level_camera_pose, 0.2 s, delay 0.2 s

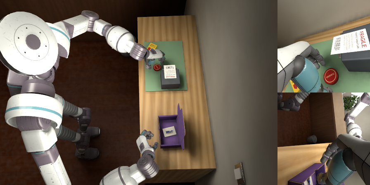R 33 1451 365, 51 76 40, -62 0 79, 31, tips 22 33 153, 30 84 155, 6 84 154. L 66 1534 915, 0 100 1, -84 1 -55, 71, tips 21 -13 153, 30 -104 155, 5 -104 155. Base. Camera 2393, -3 91 42, 100 3 0
R508863341551576540438500579031t500500500i500500500m500500500 L517884479500600501416501445071t500500500i500500500m500500500 B500500500

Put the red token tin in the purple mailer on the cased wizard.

R508863341551576540438500579030t500499500m499500501 L521891478500600501416501445060t500494500i500505500m500504500
